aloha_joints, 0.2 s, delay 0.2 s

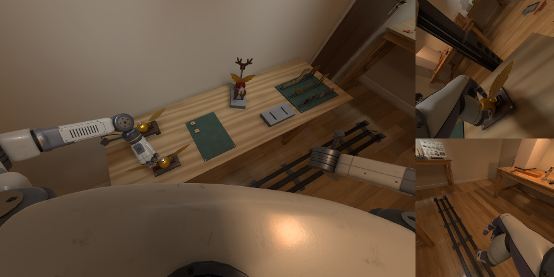R joints 42 82 -90 124 -156 92 7, 338 -499 126, 44 -20 -88, -43 -90 -1, 22, tips 15 21 124, 15 73 126, 7 43 74, -10 40 66, -22 39 59. L joints 51 67 -88 105 106 -69 -128, 322 277 78, 10 -17 -98, 87 50 0, 14, tips 15 -26 124, 16 -68 126, 6 -43 73, -10 -41 66, -21 -39 59. Torso joints 831. Base. Head 3 62. Camera 114 3 717, 47 3 -88, 5 -100 0
[0.890, 1.167, -1.535, 1.827, 1.856, -1.210, -2.236, 0.15, 0.015, -0.026, 0.124, 0.016, -0.068, 0.126, 0.006, -0.043, 0.073, -0.010, -0.041, 0.066, -0.021, -0.039, 0.059, 0.735, 1.429, -1.564, 2.161, -2.722, 1.610, 0.122, 0.23, 0.015, 0.021, 0.124, 0.015, 0.073, 0.126, 0.007, 0.043, 0.074, -0.010, 0.040, 0.066, -0.022, 0.039, 0.059, 0.831, 0.000, 0.000, 0.000, 0.054, 1.080]

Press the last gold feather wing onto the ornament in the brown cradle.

[0.894, 1.156, -1.528, 1.796, 1.866, -1.226, -2.253, 0.15, 0.015, -0.025, 0.124, 0.015, -0.068, 0.126, 0.006, -0.043, 0.074, -0.010, -0.041, 0.066, -0.021, -0.039, 0.059, 0.735, 1.430, -1.564, 2.161, -2.722, 1.610, 0.122, 0.24, 0.015, 0.021, 0.124, 0.015, 0.073, 0.126, 0.007, 0.043, 0.074, -0.010, 0.040, 0.066, -0.021, 0.039, 0.059, 0.831, 0.000, 0.000, 0.000, 0.051, 1.078]
